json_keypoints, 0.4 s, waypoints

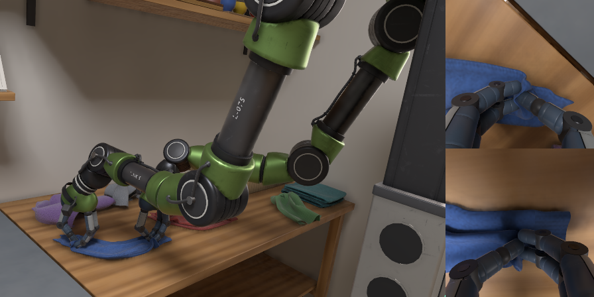R 502 87 19, 0 0 -100, 0 -100 0, 0, tips 0 -4 141, 12 7 144, -12 6 144. L 588 255 19, 0 0 -100, 83 56 0, 0, tips 0 6 141, 12 -6 144, -12 -6 144. Base. Camera -266 745 533, 63 -74 -23, -74 -66 13
{"right": {"points": [502.1, 87.1, 139.3, 502.0, 96.9, 19.3, 502.0, 76.9, 19.4], "thumb": [0.0, -3.6, 140.5], "index": [11.5, 6.7, 143.9], "middle": [-11.5, 5.9, 143.8]}, "left": {"points": [588.3, 255.0, 139.1, 596.3, 260.2, 19.0, 579.7, 249.0, 19.1], "thumb": [0.0, 5.5, 141.1], "index": [11.5, -6.2, 143.6], "middle": [-11.5, -6.0, 143.7]}, "base": [0.0, 0.0, 0.000]}

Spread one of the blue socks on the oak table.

{"right": {"points": [502.3, 85.7, 138.5, 502.2, 95.5, 18.5, 502.2, 75.5, 18.6], "thumb": [0.0, 9.9, 133.3], "index": [11.5, -6.8, 137.5], "middle": [-11.5, -7.2, 137.7]}, "left": {"points": [588.6, 254.6, 139.0, 596.7, 259.8, 19.0, 580.1, 248.6, 19.1], "thumb": [0.0, -10.5, 132.1], "index": [11.5, 6.7, 137.5], "middle": [-11.5, 6.5, 138.5]}}
